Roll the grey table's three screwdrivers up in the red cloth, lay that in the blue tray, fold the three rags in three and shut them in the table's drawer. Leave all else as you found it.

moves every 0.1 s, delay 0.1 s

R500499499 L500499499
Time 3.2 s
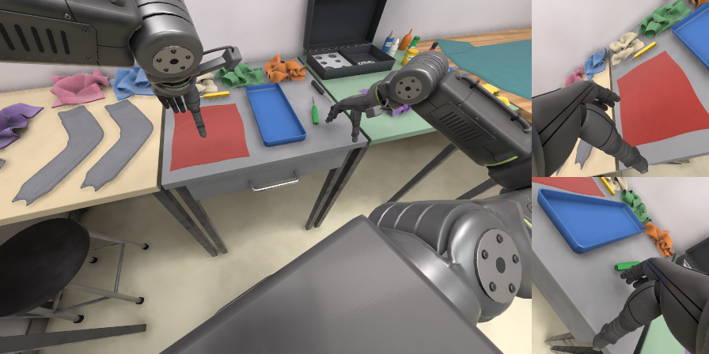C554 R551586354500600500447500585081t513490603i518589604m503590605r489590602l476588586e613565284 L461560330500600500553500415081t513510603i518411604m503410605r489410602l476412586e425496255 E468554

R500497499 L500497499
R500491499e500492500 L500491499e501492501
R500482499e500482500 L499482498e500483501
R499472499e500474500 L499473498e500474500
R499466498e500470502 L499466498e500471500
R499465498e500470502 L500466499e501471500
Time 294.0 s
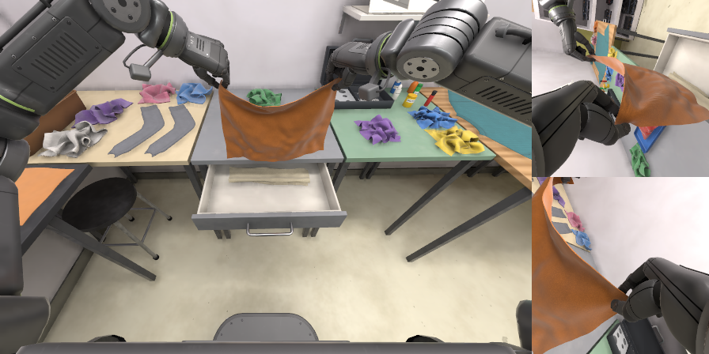C549 R537546359500587550443459571000t512535602i515545604m506538553r491536547l482535543e611535280 L472546359500582558400498503000t512466603i515456603m505462553r492464547l482465543e399540294 E500549

hold
R500505497499500500500 L498504496499497498500
R500511495498501500500 L497510495497493497500
R500517494497501500500 L496516493496490495500
R499519493496501500500 L496518492495488495500
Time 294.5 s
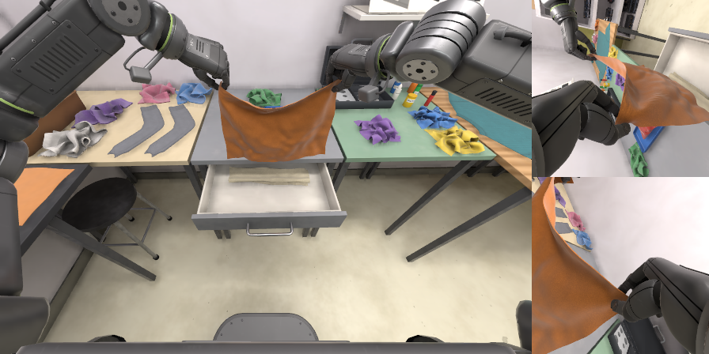C549 R537547359500587549443460571000t512535602i515545604m506538553r491536547l482535543e611536280 L472547359500582557400499500000t512466603i515456603m505462553r492464547l482465543e398541293 E500549

R499521492495501501500 L496519491494487494500
R499522492495501501500 L495520491494487494500
R500523491495501501500 L495521491494486493500
R500524491495501500500 L495522491494486493500
R500524491495501500500 L494523491493485493500
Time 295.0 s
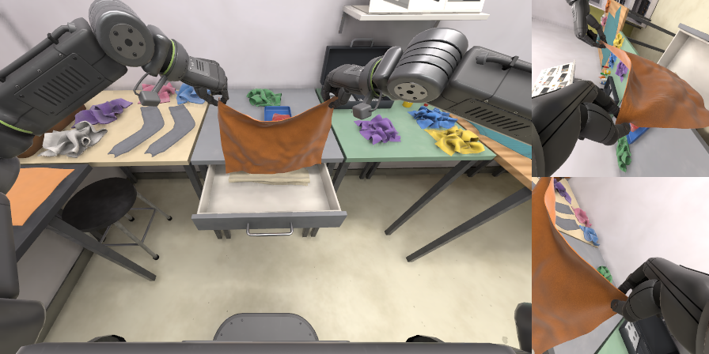C549 R537556356500590544444464575000t512535602i515545604m506538553r491536547l482535543e612539280 L470555356497587550402507482000t512466603i515456603m505462553r492464547l482465543e394545290 E500549

R500525491495501500500 L494523490493485493500
R500525491495501501500 L494523490493485493500
R499525491495502501500 L495523490494485493500
R499525491495502501500 L494523490494485493500
R499525491495501500500e500503500 L494523491494485493500
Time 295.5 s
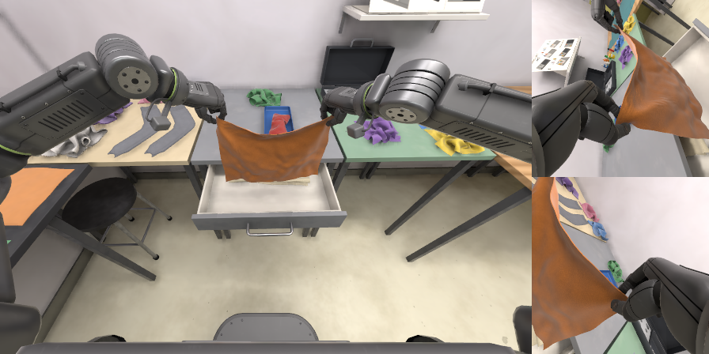C549 R537566353500593537446469578000t512535602i515545604m506538553r491536547l482535543e614542279 L468565352496591541409514461000t512466603i515456603m505462553r492464547l482465543e389549286 E500549

R500524491495501500500e501503499 L494523491493485494500e492506493
R500523491495501500500 L495522491493486494500
R500522492495501501500 L495520491494487494500
R500521493495501501500 L495519492495487494500
R500520493495501501500 L495519492495488495500
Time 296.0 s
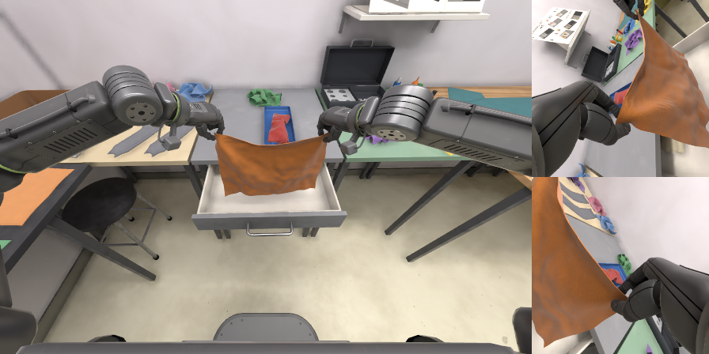C549 R537576349500595531447474581000t512535602i515545604m506538553r491536547l482535543e614544278 L465574348497595532420517442000t512466603i515456603m505462553r492464547l482465543e386552282 E500549

R500518493496501500500 L495517493495489495500
R500513495 L497512495
L499506496498496498500
L500501498
hold
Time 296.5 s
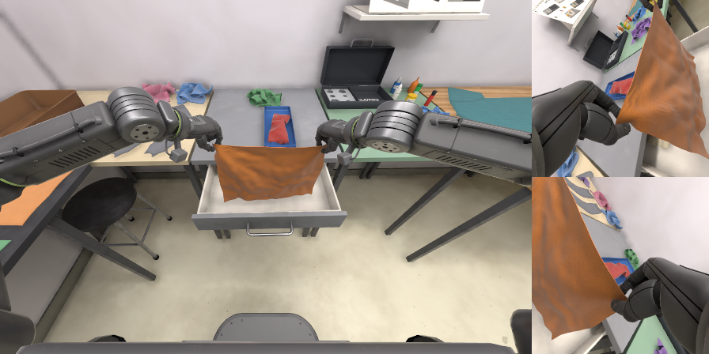C549 R537583347500597526448478583000t512535602i515545604m506538553r491536547l482535543e614547278 L464581346500597526430518431000t512466603i515456603m505462553r492464547l482465543e385554280 E500549

hold
hold
hold
hold
hold
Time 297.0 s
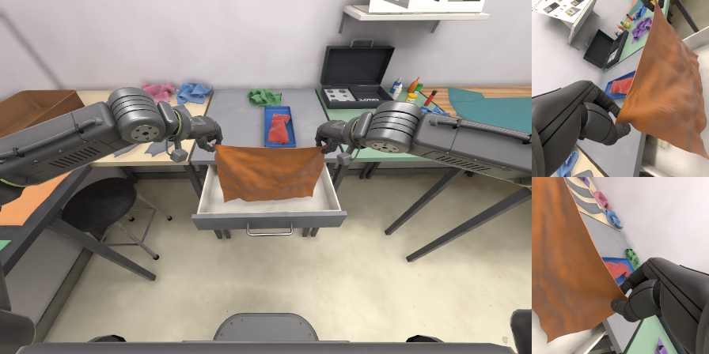C549 R537583347500597526448478583000t512535602i515545604m506538553r491536547l482535543e614547279 L464581346500597526430518431000t512466603i515456603m505462553r492464547l482465543e385554280 E500549

hold
hold
L500501499
R500503499 L500507499
R500508499 L500513500
R500512500 L500518501
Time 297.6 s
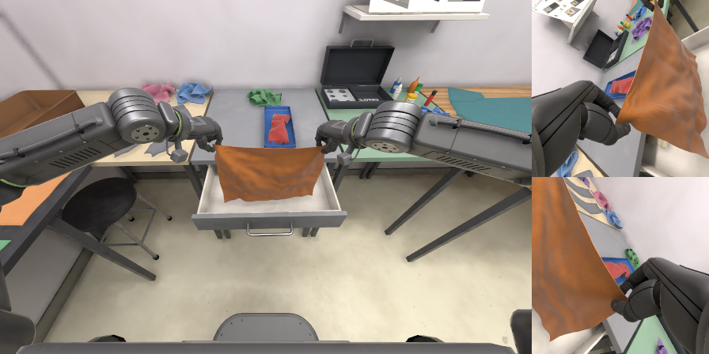C549 R537583347500597526448478583000t512535602i515545604m506538553r491536547l482535543e614547279 L464581346500597526430518431000t512466603i515456603m505462553r492464547l482465543e385555280 E500549

R500515502 L499520502
R500515505 L499520504
R500516508 L500520507
R500516512 L500518512
R499516517 L500517517
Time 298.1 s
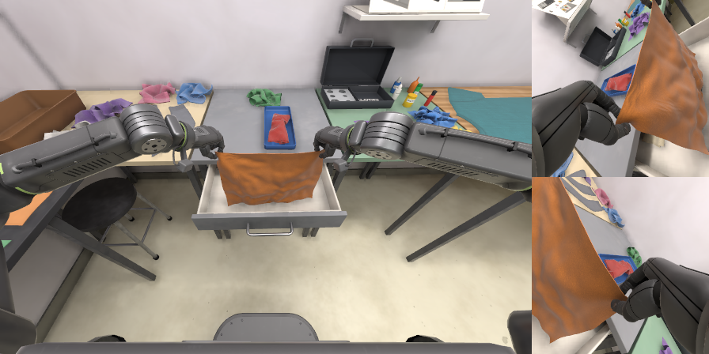C549 R537589349500597526448478583000t512535602i515545604m506538553r491536547l482535543e614549279 L464589348500597526430518431000t512466603i515456603m505462553r492464547l482465543e385558280 E500549

R499516520 L500515521
R499515522 L499515522
R500514522 L499514522
R500513522 L499514522e510502511
R500513522 L500512522e510502511
